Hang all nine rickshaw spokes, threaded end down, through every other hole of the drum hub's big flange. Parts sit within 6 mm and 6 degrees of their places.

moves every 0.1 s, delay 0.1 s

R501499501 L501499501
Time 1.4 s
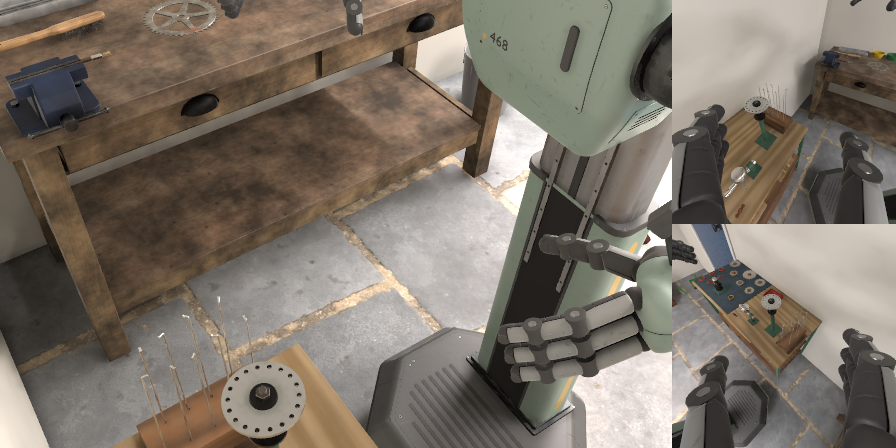C546 R488600434481567429402490516126t500425645i523574647m500574647r477574647e469586540 L548624348416542534540508591126t500576645i523426647m500426647r477426647e668634348

B496503501
B487511503
B474522507
B465530509
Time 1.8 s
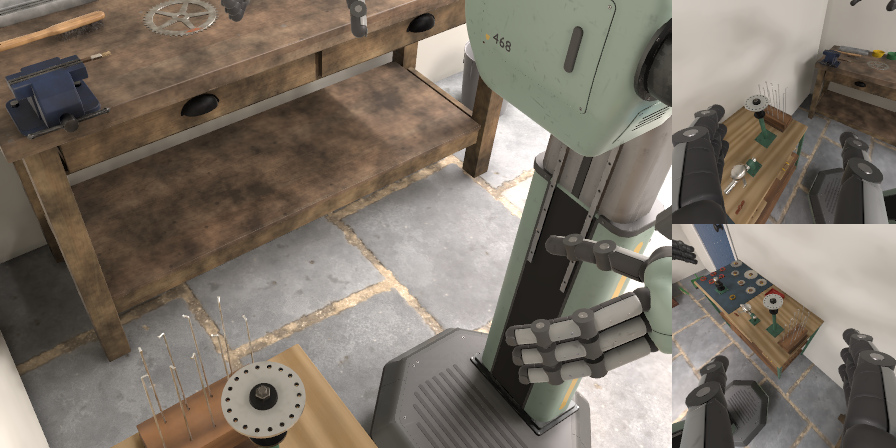C546 R490601433482568428402491515126t500425645i523574647m500574647r477574647e471585539 L551624347416543533540508591126t500576645i523426647m500426647r477426647e671634348

B460534510
B462532510
B469525508
B481516505
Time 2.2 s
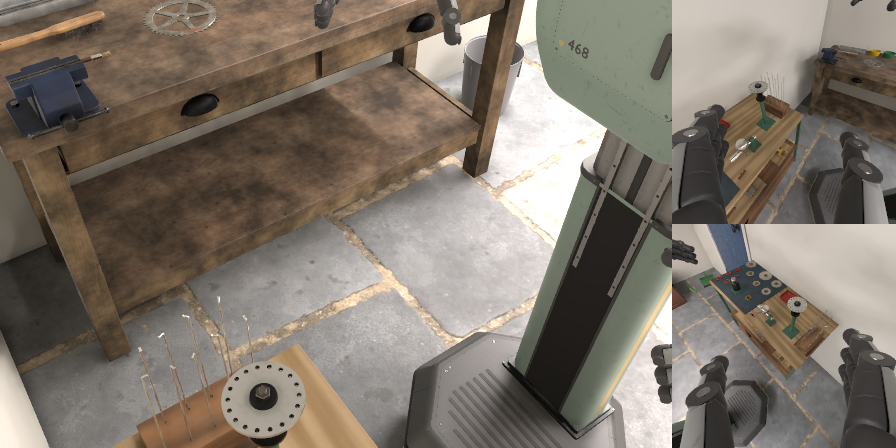C546 R518599426483567428401489512126t500425645i523574647m500574647r477574647e490585533 L580624342414541530537509593126t500576645i523426647m500426647r477426647e696634348

hold
L490500503
R493502501
hold
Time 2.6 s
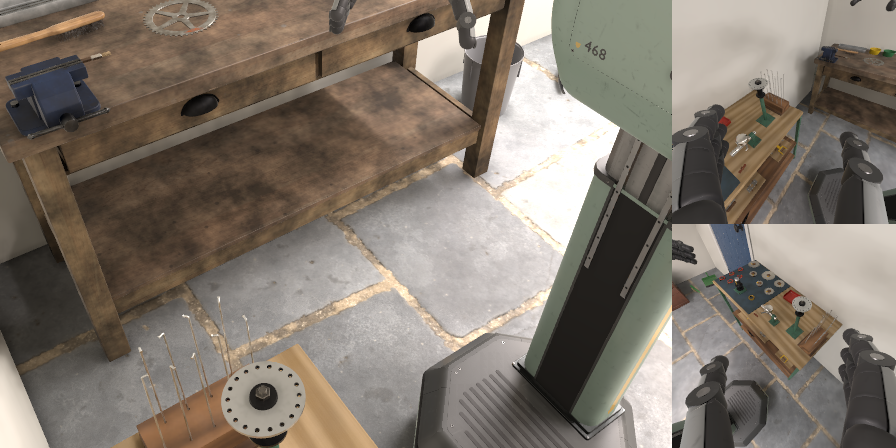C546 R518601426484568428401490512126t500425645i523574647m500574647r477574647e496586532 L581624343415542530537508593126t500576645i523426647m500426647r477426647e702633347

hold
hold
hold
hold
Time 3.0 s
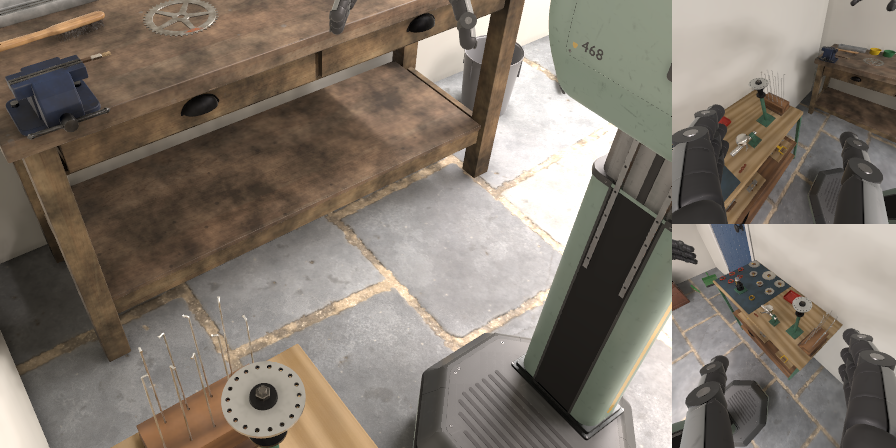C546 R519600426484567428401489512126t500425645i523574647m500574647r477574647e495585531 L583624342414542530537508593126t500576645i523426647m500426647r477426647e702634348

hold
hold
Ri500501500r500501500
Ri500507497r500507497
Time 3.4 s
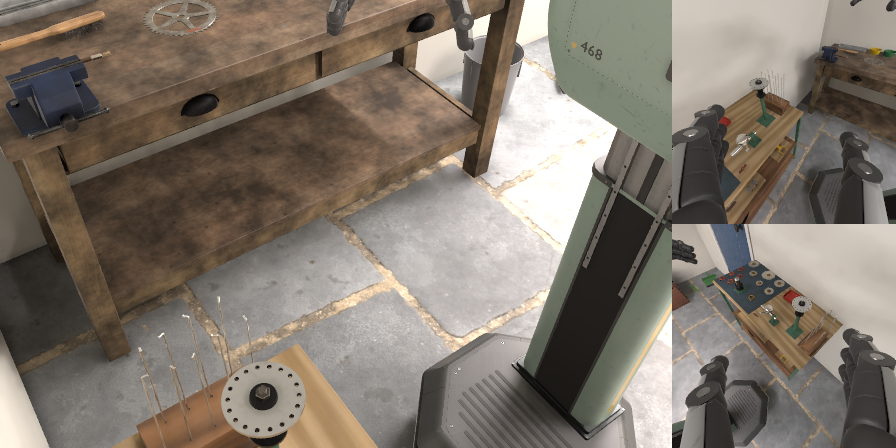C546 R518600426484568428401490512126t500425645i523574647m500574647r477574647e495586531 L582624342415542530537508593126t500576645i523426647m500426647r477426647e702634347

Ri500516492r500516492
Ri500519489r500519489
Ri500514492r500514492
Ri500515489r500515489
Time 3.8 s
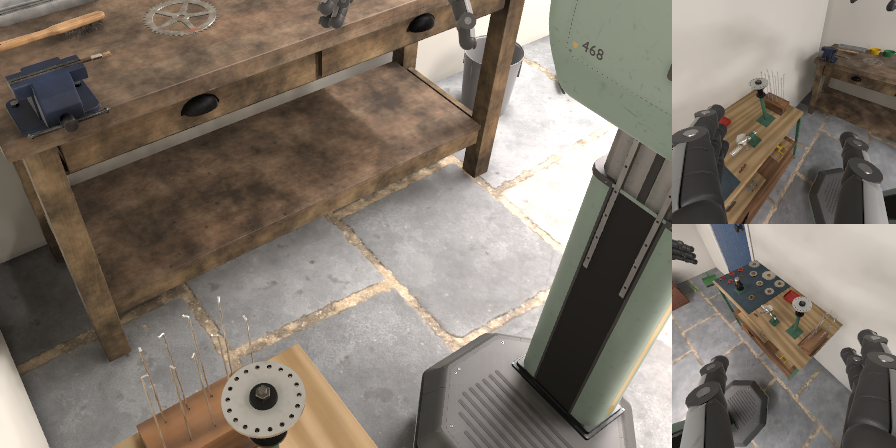C546 R519600426484568428401490512126t500425645i523589639m500574647r477589639e495586531 L582624342414542530537508593126t500576645i523426647m500426647r477426647e702634347

Ri500512491r500512491
Ri500509493r500509493
hold
Rt500503500m500498500
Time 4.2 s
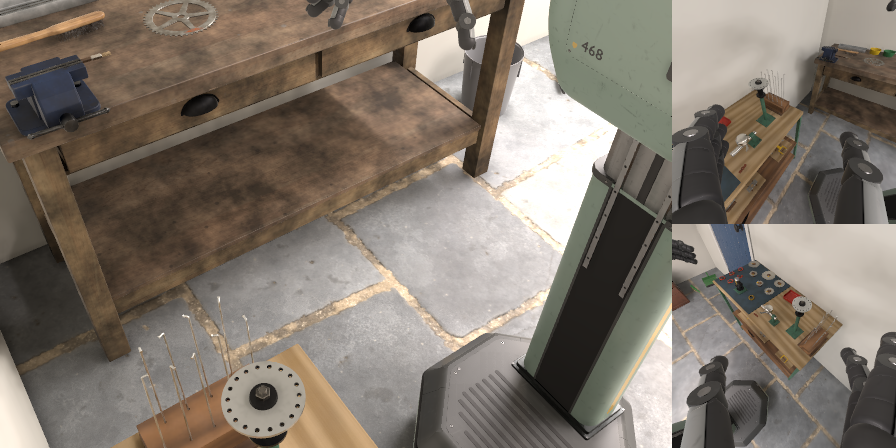C546 R519600426484568428401490512126t500424645i523603629m500574647r477603629e495586531 L582624342414542530537508593126t500576645i523426647m500426647r477426647e702634347

R500501500t500506500m500494500 L500500501
R498504497500501500500t500509500m500491500e501498502 L497500501
R493510492500503499500t500510500m500490500e501497502 L493502501501499501500
R488516486499505499500t500510500m500490500e500498499 L487504501501498502500
R483524480499506499500t500509500m500489500e498499495 L479507502502498503500
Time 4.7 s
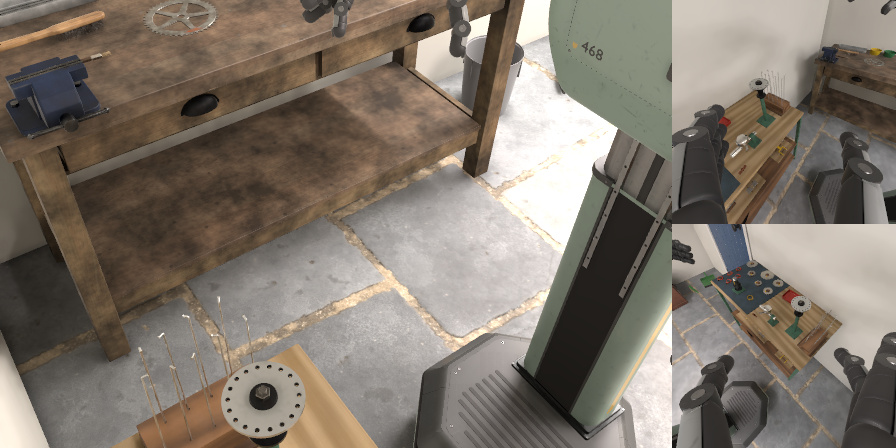C546 R517603424483568428401490514114t500433645i523603629m500565647r477603629e496585531 L581625342414542530536508593126t500576645i523426647m500426647r477426647e702634347

R479531474499507498500t500507500m500489500e497497490 L471510502503497504500
R477534471499509498500t500506499m500489499e493499482 L463513501503496505500
R475536470499510498500t500506499m500489499 L457515501503496506500
R475537469499509498500t500507499m500489496 L452516501504495506500
